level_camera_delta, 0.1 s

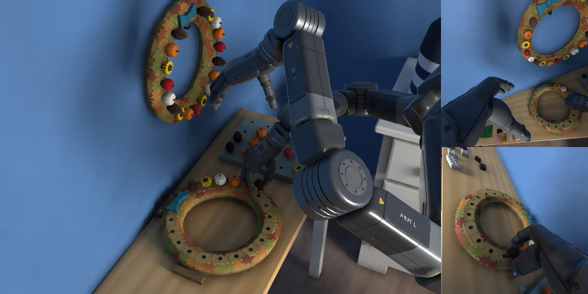R 56 1048 1025, 0 100 0, -96 0 -29, 20, tips 15 28 124, 24 62 126, 5 64 125, -10 42 56, -22 42 51. L 20 657 886, 0 100 0, 97 0 -23, 96, tips 15 12 123, 21 -106 124, 4 -106 125, -13 -107 122, -28 -104 102. Base. Camera 1139, -3 66 75, 100 5 0

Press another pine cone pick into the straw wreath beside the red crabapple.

R500506499500500500485t504528490i497484494m500488495r500500500l501499501 L500500500 B500500500
